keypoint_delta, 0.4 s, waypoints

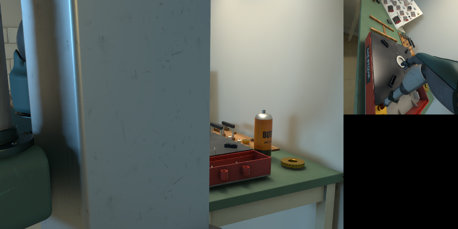R 47 285 1012, 10 99 2, 36 -5 93, 96, tips 16 -12 123, 21 106 124, 4 103 125. Base. Camera 383, 0 19 98, 100 1 0

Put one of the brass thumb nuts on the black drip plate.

R492497512508498520490501481t500516501i500486501m500490500 B500500500
